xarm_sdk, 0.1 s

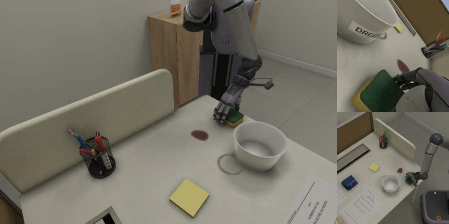R 421 -20 773, 0 -1 -100, 70 -71 1, 81, tips 12 -11 103, 18 89 104, 3 89 105, -10 90 102. Camera 1034 -151 1262, -78 -13 -61, -12 99 -5
arm.set_servo_cartesian([420.6, -19.6, 772.8, 179.6, 0.2, 44.6])
arm.set_gripper_position(850)
arm.move_thumb(12.4, -10.7, 103.1)
arm.move_index(18.0, 88.9, 104.3)
arm.move_middle(3.3, 89.4, 105.3)
arm.move_ring(-10.3, 90.4, 101.8)

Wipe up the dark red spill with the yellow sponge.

arm.set_servo_cartesian([420.4, -19.5, 769.8, 179.7, 0.1, 44.5])
arm.move_thumb(12.5, -10.2, 103.5)
arm.move_index(17.9, 88.3, 104.5)
arm.move_middle(3.3, 89.6, 105.3)
arm.move_ring(-10.2, 91.0, 101.8)
